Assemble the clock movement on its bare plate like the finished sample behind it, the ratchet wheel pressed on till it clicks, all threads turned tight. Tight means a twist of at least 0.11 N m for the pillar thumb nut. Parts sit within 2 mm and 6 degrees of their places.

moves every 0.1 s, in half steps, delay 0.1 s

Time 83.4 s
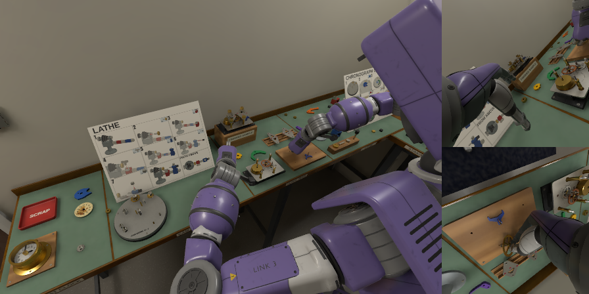C541 R595665442521558579442572462000t514537625i517551625m507544572r490540564e664589416 L512646394497589546493545411096t515512623i524395624m506394625r490460566e498613278

Ri500501500
R500492500
R500484500
R500482502495500509500
R502486502488500517500t500505499i500499500
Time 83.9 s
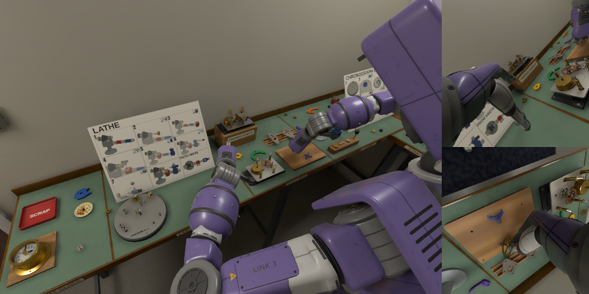C541 R595663442520559579442572462000t515539624i517549625m507544571r490540563e664588416 L512646394497589546493545411096t515512623i524395624m506394625r490460566e498613278

R504488502484500524500
R504490502482500528500m500500501r500500501
R504490502481500530500t501506499
R504490502481500530500m500499500r500501500e549502485
R504490504483500530500t501505499m500500499e543500486
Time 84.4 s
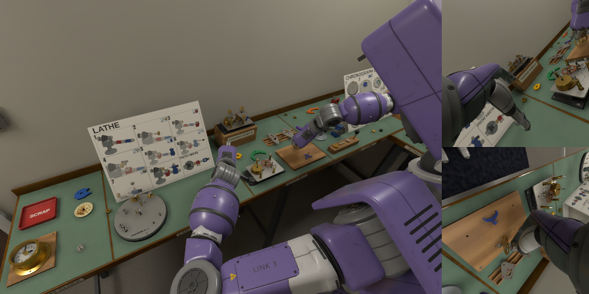C541 R595660442504573568427549452000t514540625i517551626m507544571r490540564e677588414 L512646394497589546493545411096t515512623i524395624m506394625r490460566e498613278

R502490504483500530500
R504492502480500528500
R504490502480500528500
R504490504482500528500
R504492504483500530500t501504499
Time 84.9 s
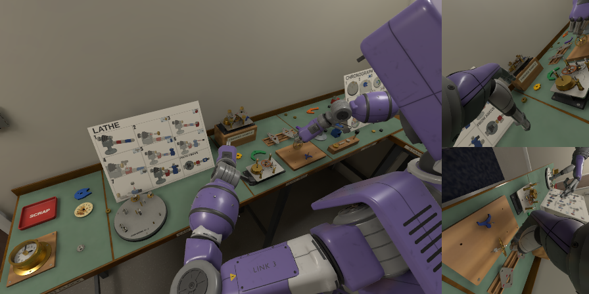C541 R595658442484582554418519446000t514540625i517552626m507544570r490541563e687590410 L512646394497589546493545411096t515512623i524395624m506394625r490460566e497613278

R504492504481500530500
R504492504482500528500i501497499
R502496502490498517500
R500500500497498506500
R498500498
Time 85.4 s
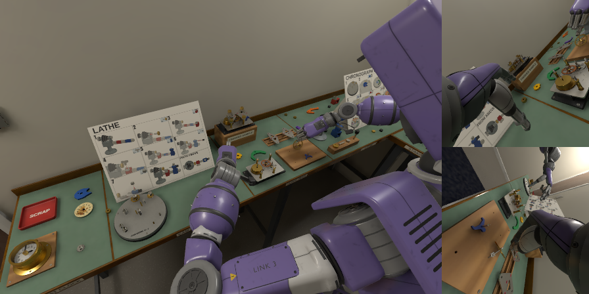C541 R596656443465583543417494445000t514541625i517552626m507544570r490541563e694596406 L512646394497589546493545411096t515512623i524395624m506394625r490460566e497613278

hold
Rt501503499
R500500500
Rr500500499
hold
Ri500497499
Rt500497500i500506501m499499504
Rt500480503i499524504m499502522r500500501
Rt499468503i503541502m498521545r500499502
